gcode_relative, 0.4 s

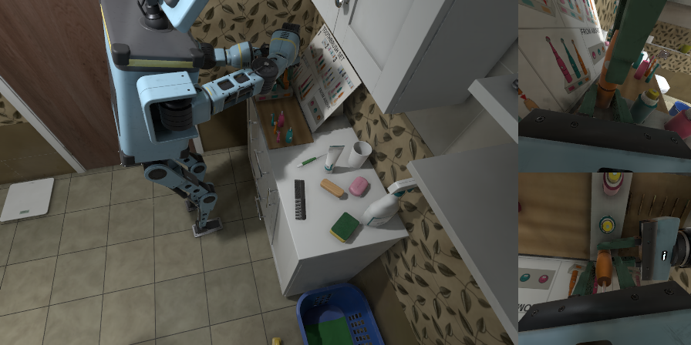R 580 58 116, 2 0 -100, -13 99 -1, 35. L 581 59 60, 7 -98 -21, -100 -7 -1, 27. Base. Camera 11 -904 974, 23 50 -84, 92 -39 1

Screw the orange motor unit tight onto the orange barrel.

T1 G91 G1 X-0.3 Y0.4 Z0.0 A0.1 B0.0 C7.6 S23.6
T2 G91 G1 X0.0 Y0.0 Z0.0 A0.0 B0.0 C0.0 S0.0
